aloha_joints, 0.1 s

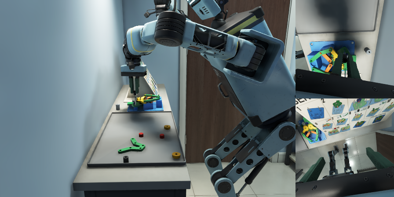R joints 159 40 -88 107 -53 105 -107, 398 -170 1145, 0 0 -100, 0 -100 0, 110. L joints 142 23 -112 93 109 -76 141, 531 98 919, 0 -1 -100, 97 -22 0, 14. Torso joints 356. Base. Camera 406 1185 1181, 6 -96 -27, -100 -5 -3
[2.475, 0.402, -1.958, 1.622, 1.910, -1.326, 2.458, 0.12, 2.769, 0.694, -1.537, 1.873, -0.932, 1.834, -1.867, 1.00, 0.356, 0.000, 0.000, 0.000]

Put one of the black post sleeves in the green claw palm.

[2.469, 0.401, -1.961, 1.623, 1.904, -1.320, 2.459, 0.00, 2.768, 0.694, -1.537, 1.873, -0.932, 1.834, -1.867, 1.00, 0.356, 0.000, 0.000, 0.000]
